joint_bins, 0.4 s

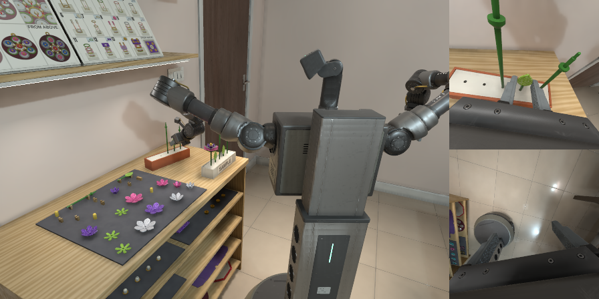R joints -5 128 3 117 -68 32 127, 361 -520 184, 0 0 -100, 0 -100 0, 110. L joints -31 119 6 122 -51 -47 -3, 491 620 100, 58 57 -58, 70 -71 0, 29. Torso joints 601. Base. Camera -932 370 654, 92 -1 -38, -1 -100 1

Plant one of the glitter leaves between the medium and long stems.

128 128 128 128 128 128 128 255 121 126 129 126 133 124 126 62 128 128 128 128
